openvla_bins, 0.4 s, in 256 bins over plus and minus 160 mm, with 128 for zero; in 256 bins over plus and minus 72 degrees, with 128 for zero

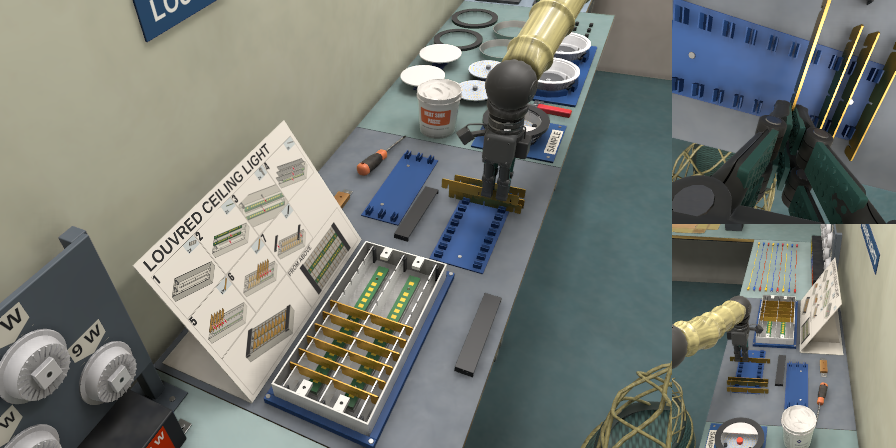R 323 -70 1132, 7 75 66, 46 -61 65, 1. Camera 812, -8 -75 -66

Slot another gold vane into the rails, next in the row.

81 162 88 128 128 128 0
